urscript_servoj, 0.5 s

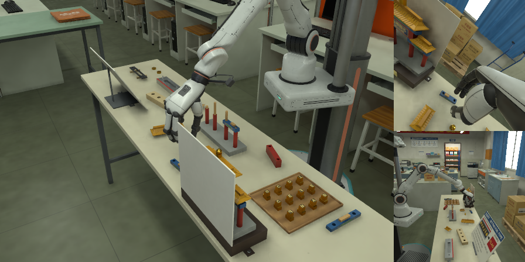R joints -36 33 88 -24 27 18, 652 426 114, -2 0 -100, 91 41 -2, 34, tips 21 39 177, 34 94 178, 9 94 178, -14 57 94, -30 55 85. Torso joints 476. Base. Camera 789 1483 781, -14 -84 -52, -98 18 -2
servoj([-0.6299, 0.5808, 1.5428, -0.4163, 0.4791, 0.3190])
rq_move(192)
set_thumb([0.021, 0.039, 0.177])
set_index([0.034, 0.094, 0.178])
set_middle([0.009, 0.094, 0.178])
set_ring([-0.014, 0.057, 0.094])
set_little([-0.030, 0.055, 0.085])
set_torso([0.476])
set_base([0.000, 0.000, 0.0000])

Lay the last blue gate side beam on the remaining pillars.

servoj([-0.6110, 0.7589, 1.4054, -0.3884, 0.4067, 0.3016])
rq_move(191)
set_index([0.034, 0.095, 0.178])
